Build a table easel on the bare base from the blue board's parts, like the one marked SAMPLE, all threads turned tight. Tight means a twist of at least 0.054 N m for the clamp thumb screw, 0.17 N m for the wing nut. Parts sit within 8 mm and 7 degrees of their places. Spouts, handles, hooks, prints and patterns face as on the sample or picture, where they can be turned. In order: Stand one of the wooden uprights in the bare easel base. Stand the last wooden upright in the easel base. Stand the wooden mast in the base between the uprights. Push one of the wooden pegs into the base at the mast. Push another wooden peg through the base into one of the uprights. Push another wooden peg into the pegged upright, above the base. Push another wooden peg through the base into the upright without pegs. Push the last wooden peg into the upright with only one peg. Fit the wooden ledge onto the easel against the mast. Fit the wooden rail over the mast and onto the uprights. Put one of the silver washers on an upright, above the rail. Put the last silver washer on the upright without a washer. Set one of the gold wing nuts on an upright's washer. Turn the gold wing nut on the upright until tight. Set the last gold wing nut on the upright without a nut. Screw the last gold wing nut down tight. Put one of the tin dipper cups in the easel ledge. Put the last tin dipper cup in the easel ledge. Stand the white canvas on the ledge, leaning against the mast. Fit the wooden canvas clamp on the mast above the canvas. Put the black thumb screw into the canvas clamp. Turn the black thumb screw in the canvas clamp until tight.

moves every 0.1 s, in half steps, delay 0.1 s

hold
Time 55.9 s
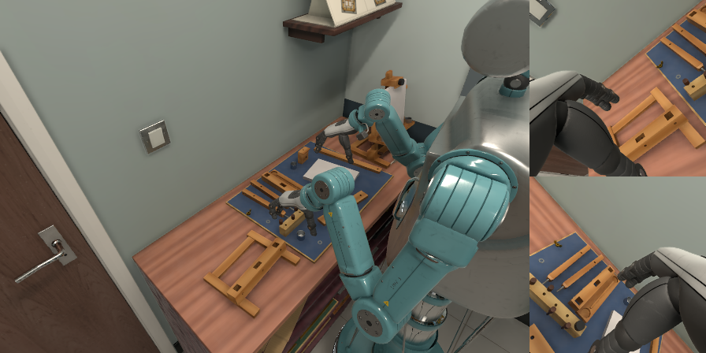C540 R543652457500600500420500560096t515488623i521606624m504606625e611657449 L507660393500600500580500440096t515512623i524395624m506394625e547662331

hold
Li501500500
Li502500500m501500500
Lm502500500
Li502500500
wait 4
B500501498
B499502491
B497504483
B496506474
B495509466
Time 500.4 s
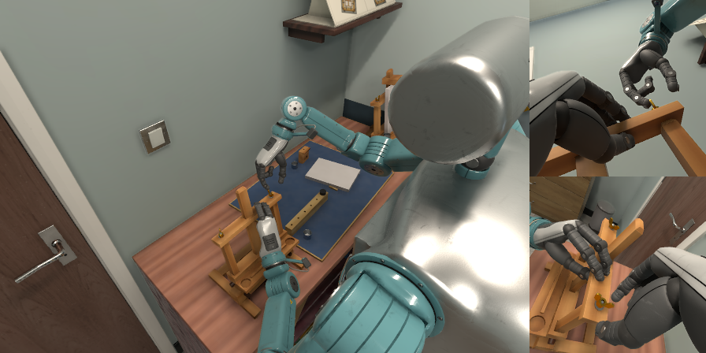C540 R495652425513598486412505452018t515524624i515570625m507543574e569636430 L484663408473514595513598489007t516463623i524441626m506440625e491662291

R520494505505498490500
R512500503504500494500e509494512
R506506502e511494511
R502512500e510500505
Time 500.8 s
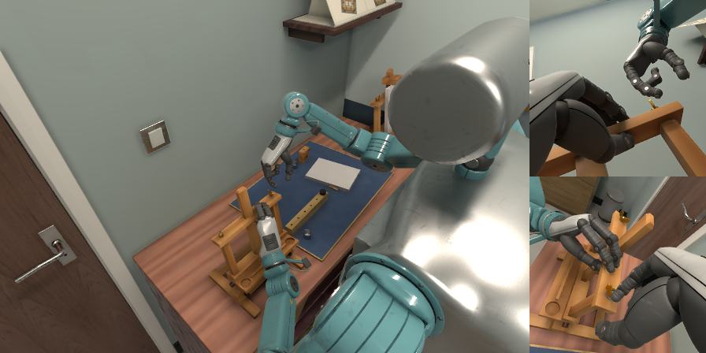C540 R499651426519598491414513451018t515524624i515570625m507543574e570634433 L484663408473514595513598489007t515463623i523441626m506440625e491662291

R500518498e510506499
R500522496
R500518498
R500508494
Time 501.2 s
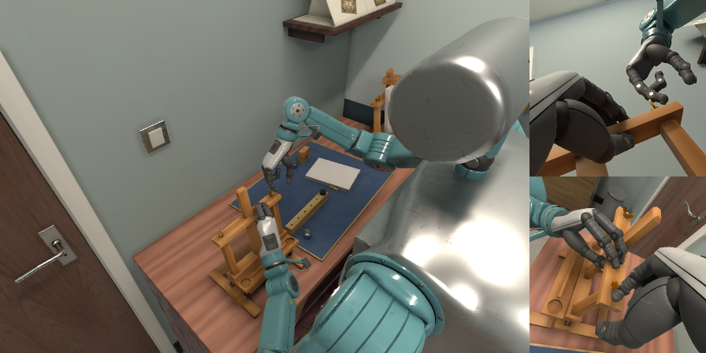C540 R500655426519598491414513451018t515524624i515570625m507543574e572635433 L484663408473514595513598489007t515463623i523441626m506440625e491662291

R501502488
R499498480500502500500
R494498474500506500500
R486498475500506500500
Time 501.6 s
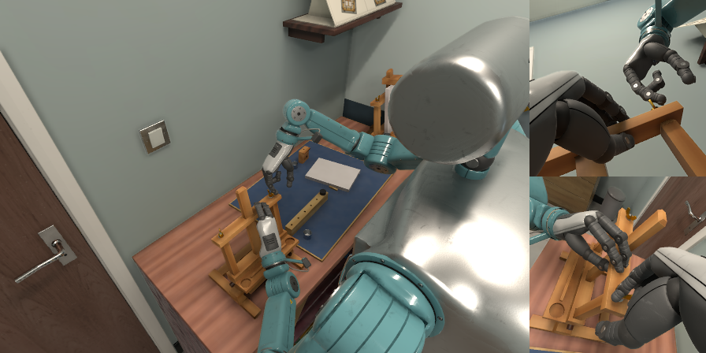C540 R500655423519598491413513452018t515524624i515569625m507543574e573636432 L484663408473514595513598489007t515463623i523441626m506440625e491662291

R477502479500506500500
R471502490502506498500
R470504502502506498500
R475506514500506500500i499501500
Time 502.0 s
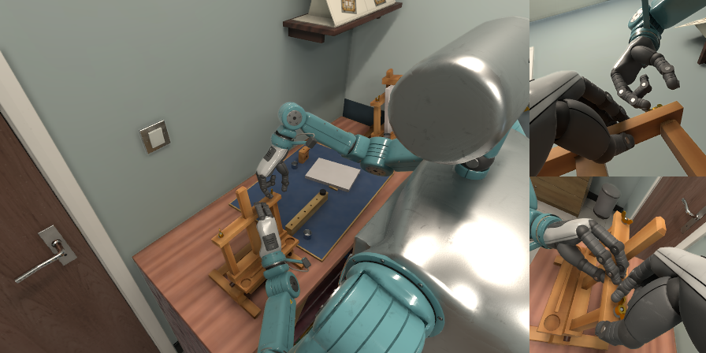C540 R495655419520598491411514456018t515524624i516569625m507543574e570636430 L484663408473514595513598489007t515463623i523441626m506440625e491662291

R481506523500506500500
R490506529
R500504530502504500500 Lt503474488
R512502525502506500500
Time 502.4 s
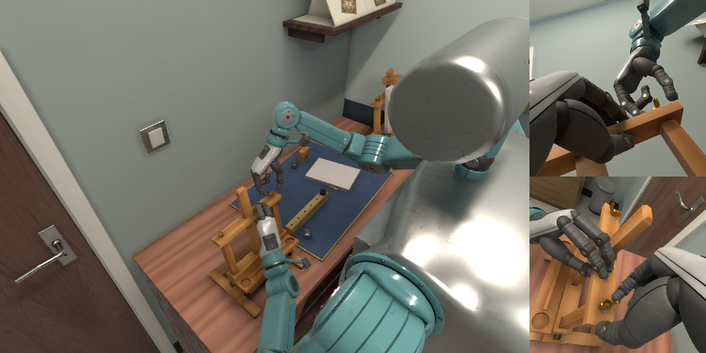C540 R492656423520598490410514459018t515524624i515570625m507543574e567634430 L484663408473514595513598489007t515463623i523441626m506440625e491662291

R523500521502506500500
R529500510500506500500
R530498498500506498500
R527496488500506498500
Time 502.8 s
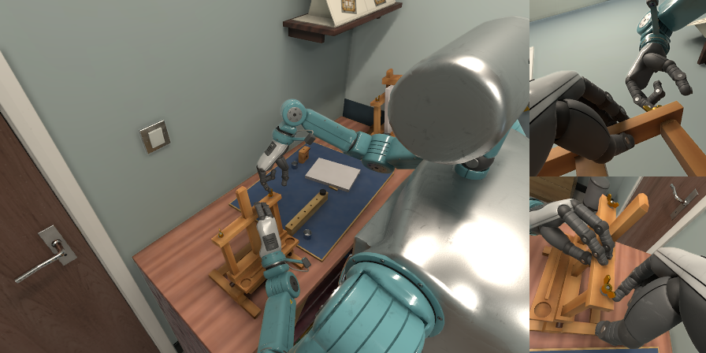C540 R496656427519598490408514464019t515524624i515571625m507543574e571635432 L484663408473514595513598489007t515463623i523441626m506440625e491662291

R521494479500506498500
R510496471500506500500i500498500
R498498468500504500500i501498500
R488500471500504498500
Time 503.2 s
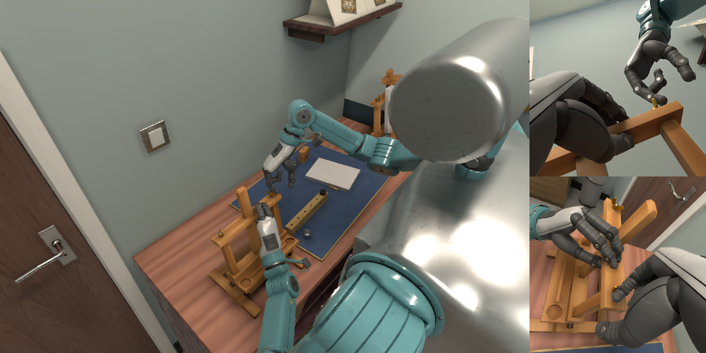C540 R500655422519598490406515468018t515524624i514570625m507543574e575638432 L484663408473514595513598489007t515463623i523441626m506440625e491662291

R477500479502504498500
R471502488502506500500
R470504500500506500500i500501500
R473506512500506500500
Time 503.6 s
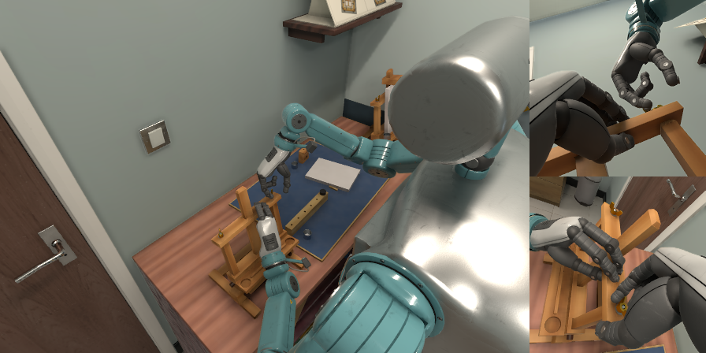C540 R496655418520597490405516472017t515524624i516568625m507543574e571638430 L484663408473514595513598489007t515463623i523441626m506440625e491662291

R477506521500506498500i500502500
R488506527500506498500
R500504528502506500500
R512502527i499501500
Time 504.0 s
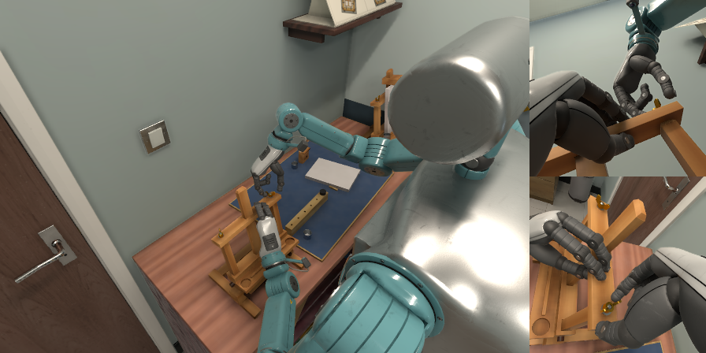C540 R492656422520597488405517476018t515524624i516570625m507543574e568636430 L484663408473514595513598489007t515463623i523441626m506440625e491662291

R521500521500504500500
R525500513500506500500
R520498503
R516498497500504498500
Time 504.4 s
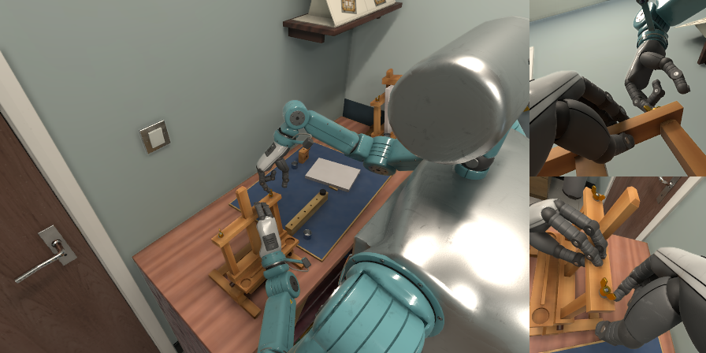C540 R496656426519597489404517479019t515524624i515571625m507543574e572637431 L484663408473514595513598489007t515463623i523441626m506440625e491662291

R512498493i500498500
hold
R502500498
R500500500500500500500i500498500
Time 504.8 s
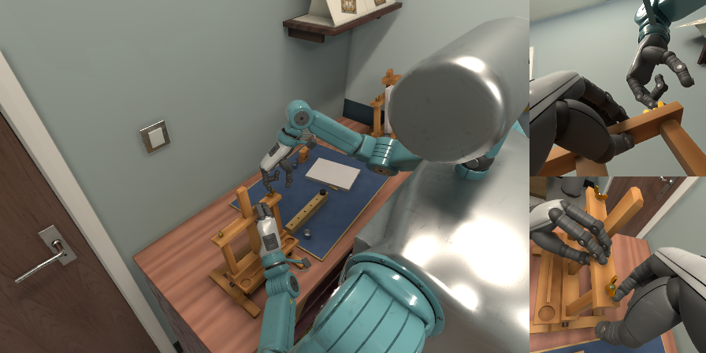C540 R498656425520597488403517481019t515524624i515571626m507543574e574638432 L484663408473514595513598489007t515463623i523441626m506440625e491662291

hold
R500502500i500497499
R502502498502502500500i501498499
R506500496502506500500
